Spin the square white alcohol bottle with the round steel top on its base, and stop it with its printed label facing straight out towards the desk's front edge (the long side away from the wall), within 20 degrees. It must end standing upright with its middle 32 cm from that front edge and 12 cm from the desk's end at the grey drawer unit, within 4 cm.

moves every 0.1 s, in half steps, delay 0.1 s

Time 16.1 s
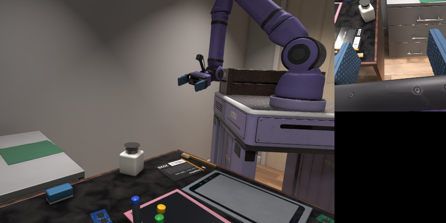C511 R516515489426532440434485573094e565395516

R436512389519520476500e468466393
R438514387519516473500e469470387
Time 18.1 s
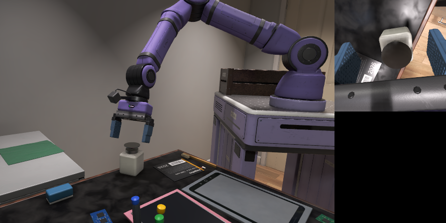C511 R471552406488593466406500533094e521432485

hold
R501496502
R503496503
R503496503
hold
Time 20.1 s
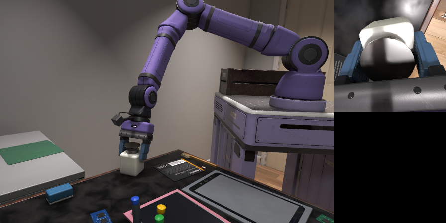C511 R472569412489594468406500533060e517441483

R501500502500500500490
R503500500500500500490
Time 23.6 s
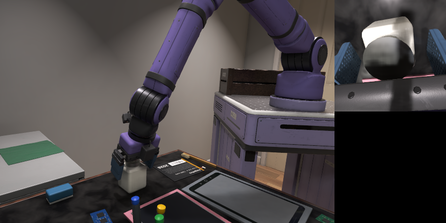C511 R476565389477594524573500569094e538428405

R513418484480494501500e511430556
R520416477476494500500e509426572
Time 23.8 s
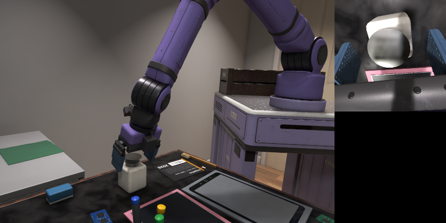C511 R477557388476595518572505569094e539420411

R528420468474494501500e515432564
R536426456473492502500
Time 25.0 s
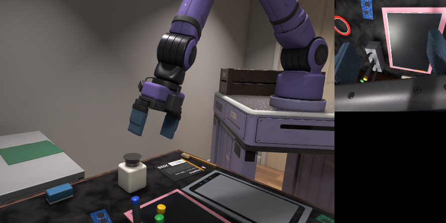C511 R489537372474596487566527570094e546404422

hold
hold
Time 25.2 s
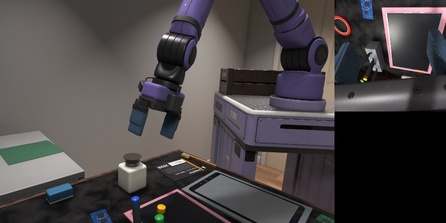C511 R489537372475596487566527570094e546404422

hold
hold
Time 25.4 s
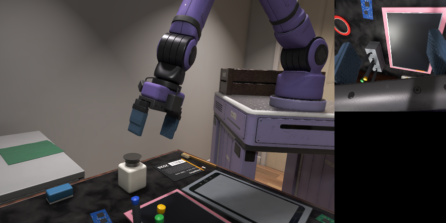C511 R489537372475596487566527570094e546404422

hold
hold
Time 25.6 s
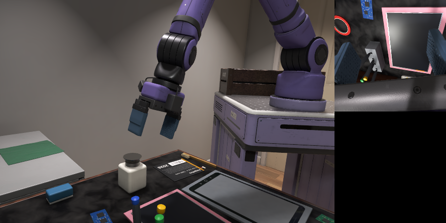C511 R489537372475596487566527570094e546404422

done
